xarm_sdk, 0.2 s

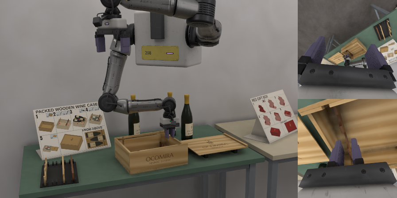R -15 -5 149, 0 0 -100, 77 -63 0, 20. L 607 111 663, 0 0 -100, 0 -100 0, 94. Base. Camera 1602 873 748, -83 -52 -21, -52 85 -2
right.set_servo_cartesian([-15.2, -5.5, 148.8, -179.9, -0.1, 50.7])
right.set_gripper_position(180)
left.set_servo_cartesian([607.1, 110.6, 662.9, 180.0, 0.0, 0.0])
left.set_gripper_position(850)
base.move(0.0, 0.0, 0.0)

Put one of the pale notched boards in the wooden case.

right.set_servo_cartesian([18.8, -39.1, 166.8, -180.0, -0.1, 43.9])
right.set_gripper_position(542)
left.set_servo_cartesian([607.2, 110.4, 663.0, 179.9, 0.0, 0.0])
